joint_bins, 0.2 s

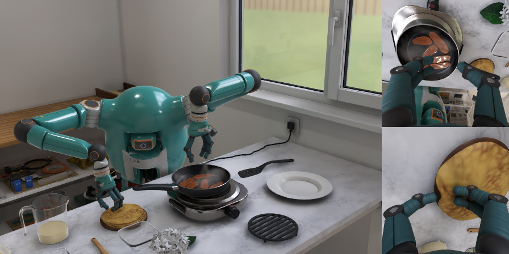R joints 105 67 -85 124 -100 66 -150, 445 -118 799, 12 16 -98, 60 77 20, 29, tips 0 -24 130, 12 21 131, -12 22 131. L joints 147 79 -104 104 -58 88 1, 470 225 1020, -5 -5 -100, 66 -75 0, 45, tips 0 32 145, 12 -30 146, -12 -30 146. Torso joints 387. Base. Camera 2012 161 1662, -95 3 -32, 4 100 -3

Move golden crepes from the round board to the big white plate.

131 120 126 120 135 136 126 99 128 128 128 128 130 128 128 129 128 128 128 128 128 128 128 128 91 128 128 128 128 128 128 128 128 128 128 128 128 128
